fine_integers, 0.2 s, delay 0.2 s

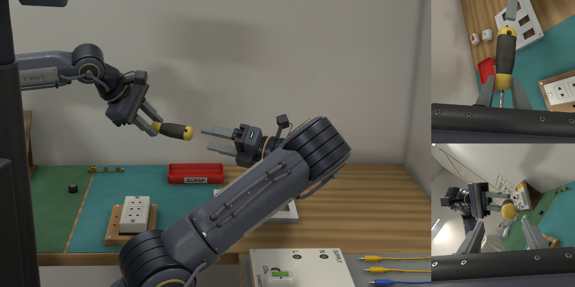R 494 -148 210, 5 99 9, 64 4 -77, 62. L 507 -6 218, 51 -44 -74, -81 5 -59, 26. Base. Camera -839 -609 726, 89 30 -35, 32 -95 0
49375,-14793,20976,-14342,-4720,-5965,6189,50738,-623,21834,-17823,21875,-10742,2642,0,0,0

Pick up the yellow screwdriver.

49509,-14531,20918,-14353,-4716,-5963,6189,49863,-1824,22507,-16931,21965,-10901,42,-1,0,-1
